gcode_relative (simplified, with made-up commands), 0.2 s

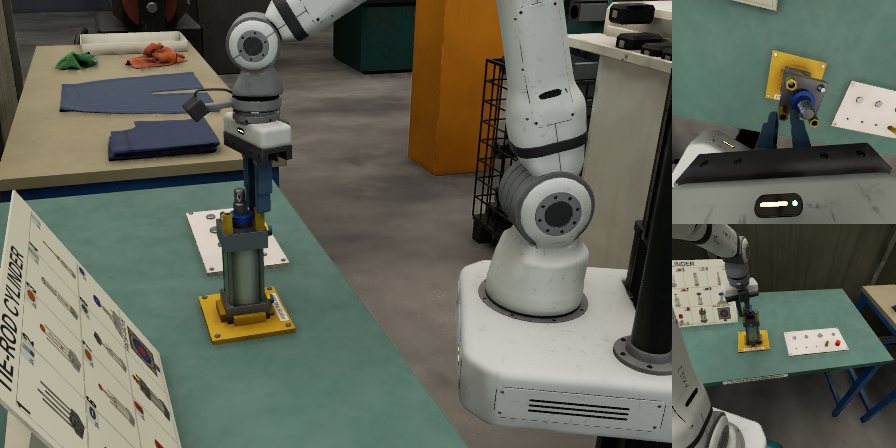R 470 86 197, 0 1 -100, 69 -73 -1, 16. Base. Camera 229 1040 573, 12 -91 -39, -99 -14 1

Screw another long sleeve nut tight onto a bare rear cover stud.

G91 G1 X0.1 Y-1.5 Z19.4 A0.0 B0.1 C1.5 S16.2
